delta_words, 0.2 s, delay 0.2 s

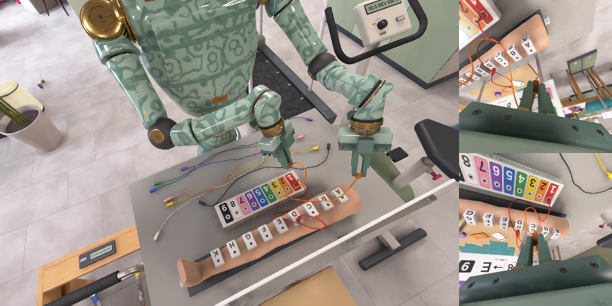R 125 581 329, 35 86 -36, 60 8 79, 11. L 306 547 274, 8 86 -51, 94 -23 -25, 11. Base. Camera 825, -7 84 54, 100 9 0

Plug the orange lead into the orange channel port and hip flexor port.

R right 21 down 93 away 4 tipnear 6 cw 4 tipright 11 close 11 L right 5 down 68 near 6 tipnear 10 ccw 10 tipleft 9 close 11 B500500500
